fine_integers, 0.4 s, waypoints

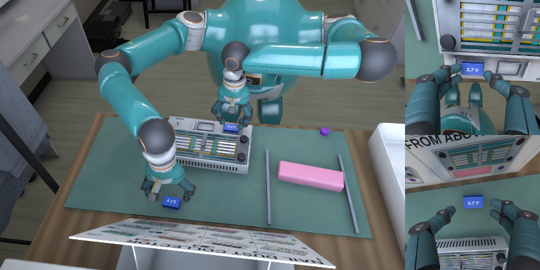R 618 -221 860, 0 0 -100, -10 -100 0, 63, tips 0 -40 146, 12 40 146, -12 40 146. L 357 -77 874, 0 1 -100, -7 -100 -1, 40, tips 0 29 146, 12 -27 147, -12 -27 147. Base. Camera 966 -76 1519, -64 -10 -76, -11 99 -3
61780,-22106,85989,31359,-1517,-38,6331,0,-4039,14560,1152,4011,14615,-1151,3995,14632,35730,-7656,87370,-31346,1091,49,3959,0,2927,14552,1152,-2736,14673,-1151,-2748,14671,0,0,0

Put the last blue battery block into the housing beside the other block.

61753,-22209,85289,31358,-1515,-44,5415,0,-3539,14560,1151,3511,14615,-1152,3495,14632,36042,-7183,88319,-31357,824,44,5774,0,4042,14549,1151,-3972,14675,-1152,-3875,14672,-8,-1,1
